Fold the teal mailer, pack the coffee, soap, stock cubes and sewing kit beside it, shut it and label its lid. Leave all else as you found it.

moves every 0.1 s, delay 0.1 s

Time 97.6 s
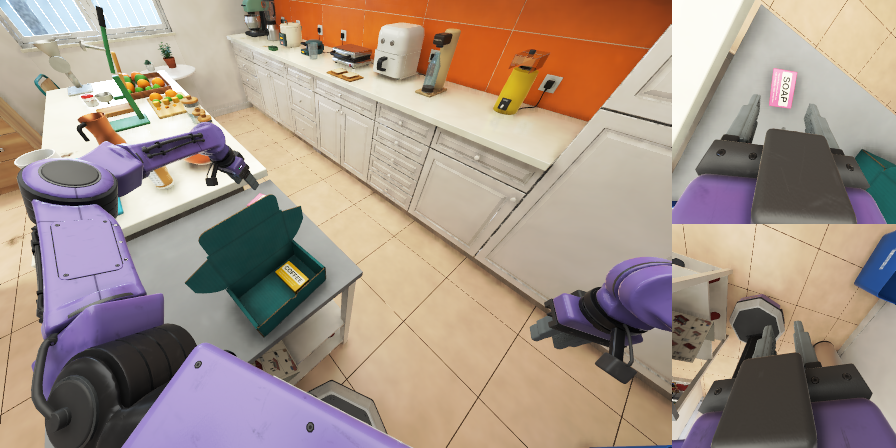C549 R606625279501600501593499463028e631575198 L420629408515594530589500455065e401557310 E522549

L503526506
L505538508500499500500
L505542509
L505543509
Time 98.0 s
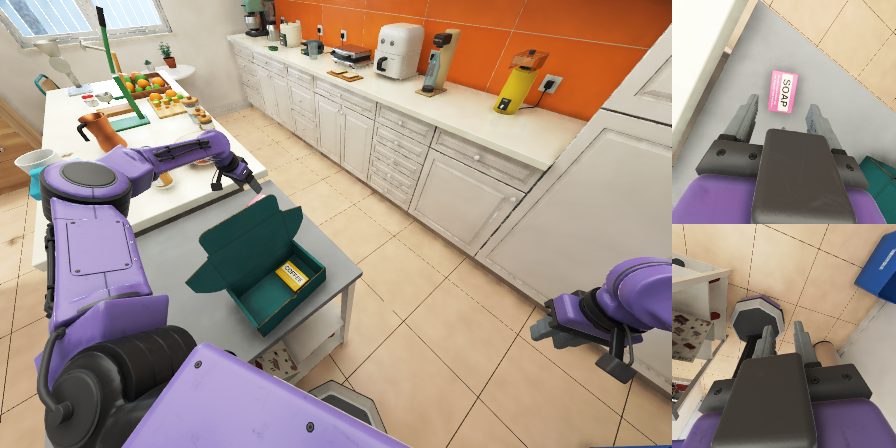C549 R606625279501600501593499463028e631575198 L421638410515594530590500456070e404560314 E522549

L505543509
L504543507501499500500
L503542505
L501534502
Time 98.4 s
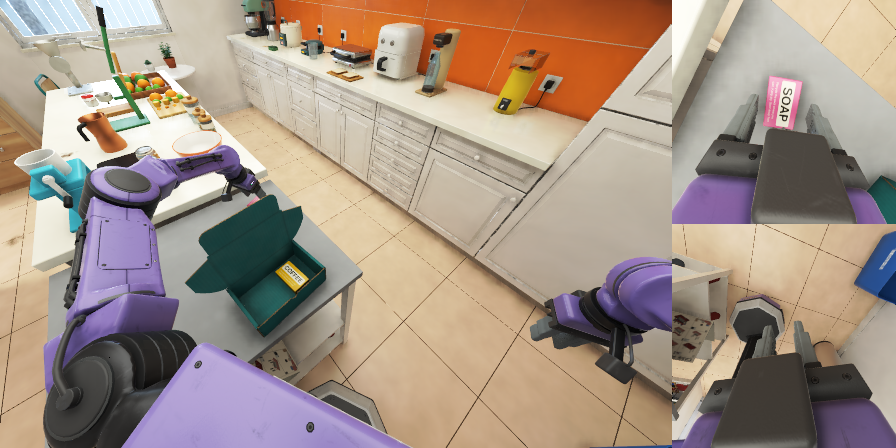C549 R606625279501600501593499463028e630575198 L422651412515594531590500456070e409567318 E522549

L500523501
L499512500
hold
L500502499
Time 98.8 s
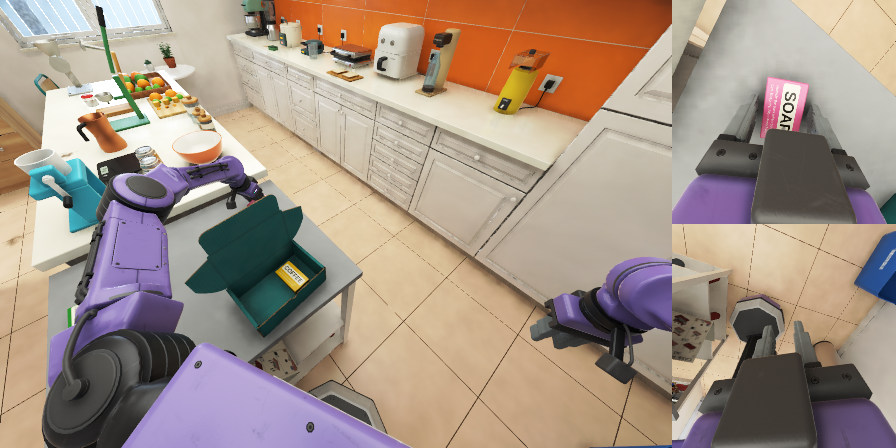C549 R606625279501600501593499463028e631575198 L422657412515594531590500457070e411570319 E522549

hold
L500500500500500500492
L500500500
hold
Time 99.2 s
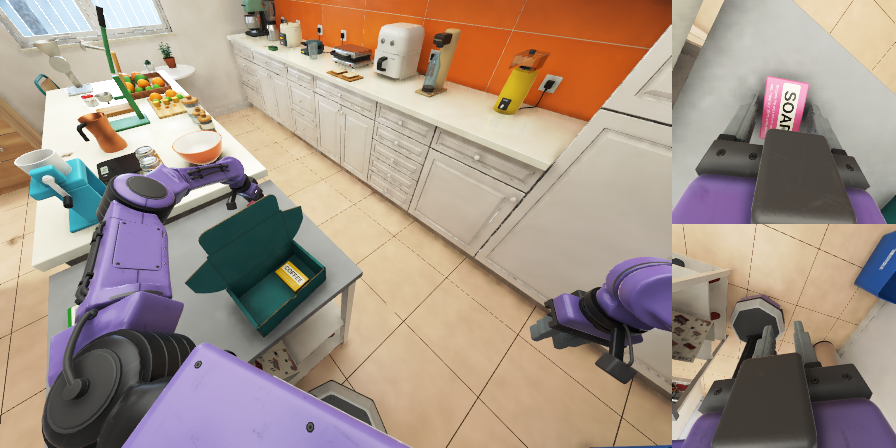C549 R606625279501600501593499463028e631575198 L422657412515594531590500457062e411570319 E522549

L500500500500500500492
hold
L500500500500500500495
hold
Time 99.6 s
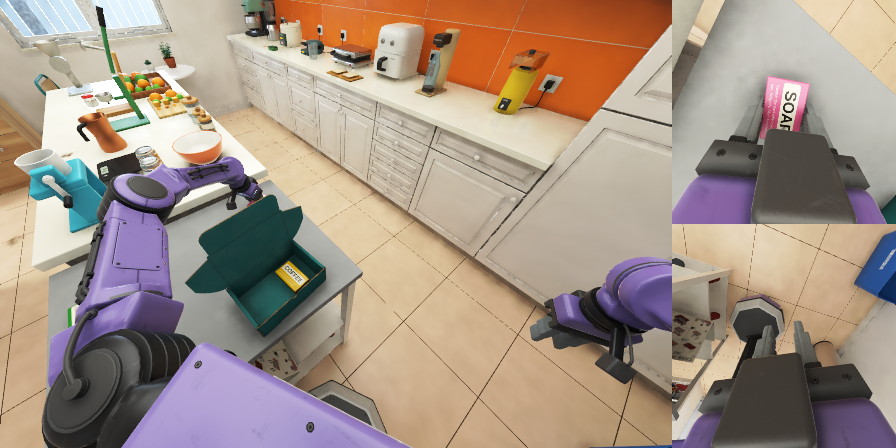C549 R606625279501600501593499463028e631575198 L422657412515594531590500457051e411571319 E522549

L500500500500500500495
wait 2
L500499500
L500493500
L500484500
L500469500
L500459499
